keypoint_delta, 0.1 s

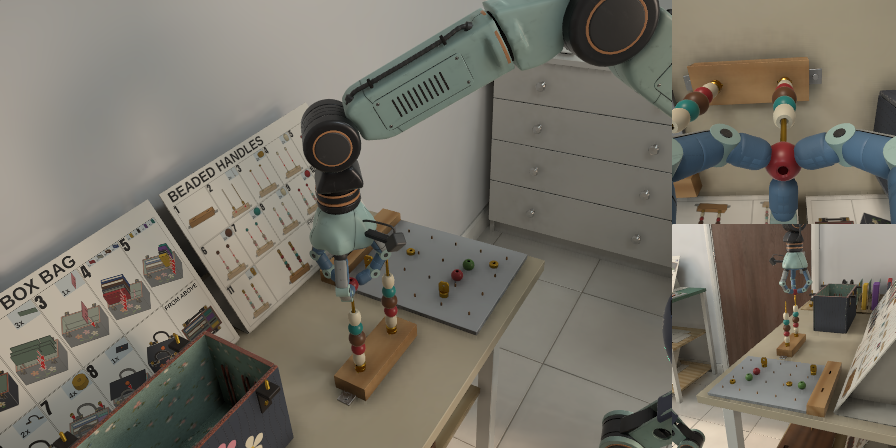R -41 607 727, 1 100 0, -93 1 -37, 17, tips 0 -17 132, 15 7 132, -14 8 132. Base. Camera 1610, -6 56 83, 99 10 0

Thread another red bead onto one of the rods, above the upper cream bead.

R500519500496500498504500502t500502499i498499499m501498500 B500500500
